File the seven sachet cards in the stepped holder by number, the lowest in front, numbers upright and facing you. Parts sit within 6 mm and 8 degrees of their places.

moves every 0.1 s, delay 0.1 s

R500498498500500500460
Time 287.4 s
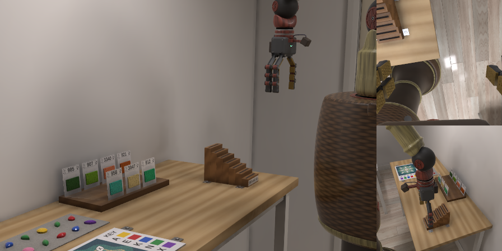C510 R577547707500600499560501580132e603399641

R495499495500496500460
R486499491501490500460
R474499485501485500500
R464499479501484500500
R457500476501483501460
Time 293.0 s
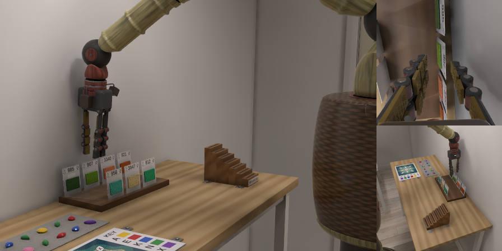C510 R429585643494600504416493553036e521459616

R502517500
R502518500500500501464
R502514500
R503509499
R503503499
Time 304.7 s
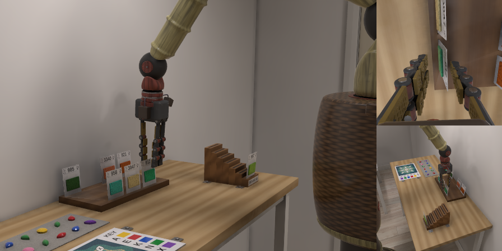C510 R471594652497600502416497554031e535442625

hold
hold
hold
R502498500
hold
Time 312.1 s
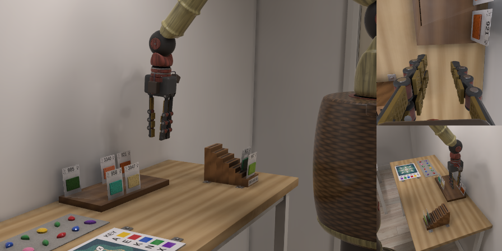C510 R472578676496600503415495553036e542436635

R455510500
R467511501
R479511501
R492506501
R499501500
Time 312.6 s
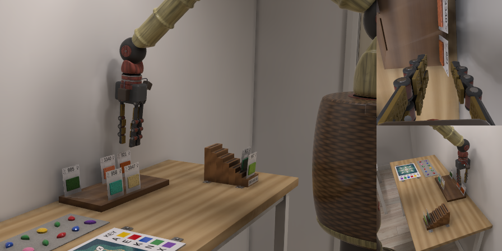C510 R451584676494600504416493553036e532451635

hold
hold
hold
hold
R502499501
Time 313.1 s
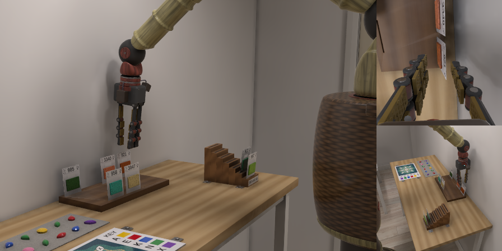C510 R450584676493600504416492553036e532452635

hold
R502498501
hold
hold
hold
R501505500
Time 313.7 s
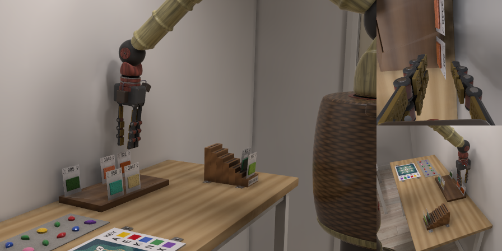C510 R450585677493600504416492553036e532452635

R501511500
R501517500
R501516500501500500464
R504514499
R504507498
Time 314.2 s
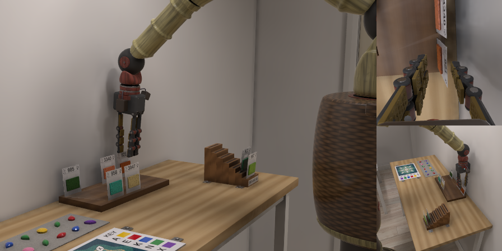C510 R450592677494600505416493553036e530457635

R504502499
R503499499
hold
hold
hold
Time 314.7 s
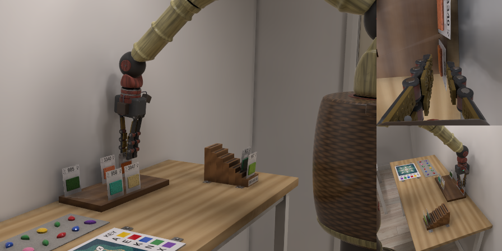C510 R451594676494600505416492553016e530458635

hold
hold
hold
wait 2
R502497500
hold
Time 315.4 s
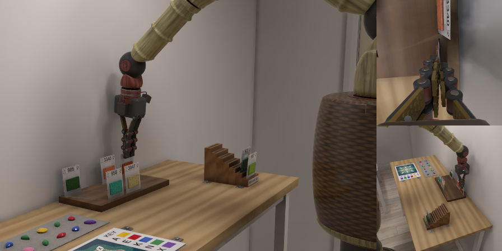C510 R451594676494600505416492553000e530458635

hold
hold
R503489499
R504479499
R508468499
R515464499
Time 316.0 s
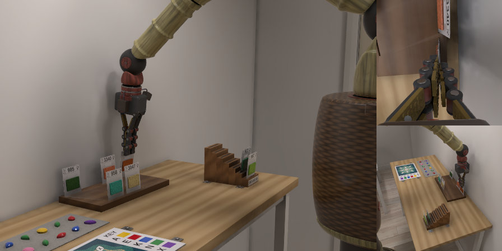C510 R451590676493600505416492553000e531455635

R527461500499500500500
R538462500
R546467501498500498500
R550472502
R553477502499499497500
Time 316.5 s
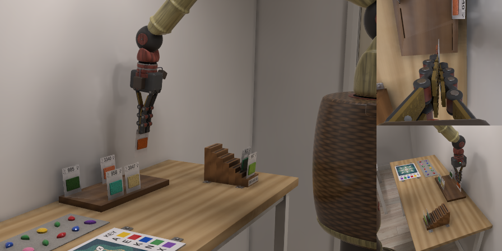C510 R465572676493600504416492553000e542434633

R554479502499498498500
R556482502499499498500
R556485503498499498500
R557489503498499497500
R557490503
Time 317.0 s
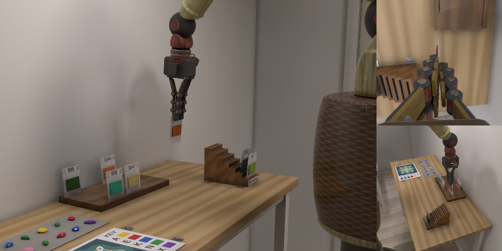C510 R492563677495600502415495552000e558418633

R558494503499499498500
R558496503499499498500
R558502503499499497500
R555506503
R549513502499499498500
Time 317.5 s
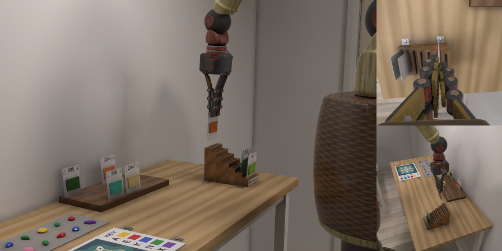C510 R521560678498600500414498550000e573409633

R541519502
R527525502
R515529501
R506527500
R503523498
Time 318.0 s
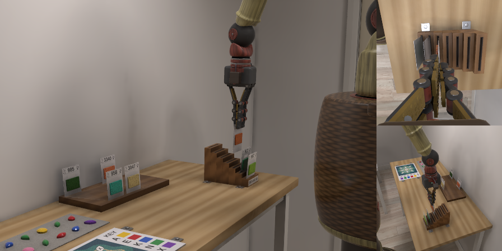C510 R539571679499600499413500550000e577412639

R501512499
hold
hold
hold
hold
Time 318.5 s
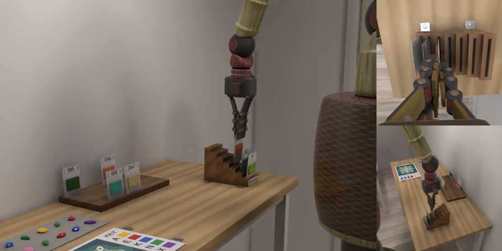C510 R539578679500600499413500550000e574416641

hold
R500499499
R499499499
hold
hold
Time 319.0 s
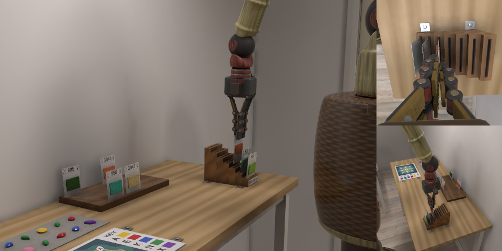C510 R539578679500600499413500550000e574416641

hold
R502502500
R503506501500500499500
R502510501
R501511500
R501511499
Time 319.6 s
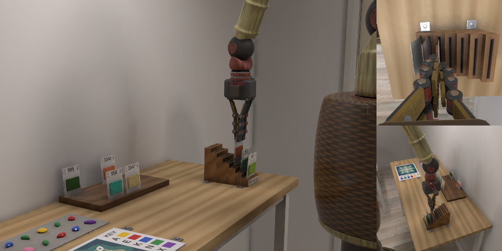C510 R539581679501600499413501550000e573418643

R501509499501500501510
R501506499501500500509
R501503500500500500500
hold
hold
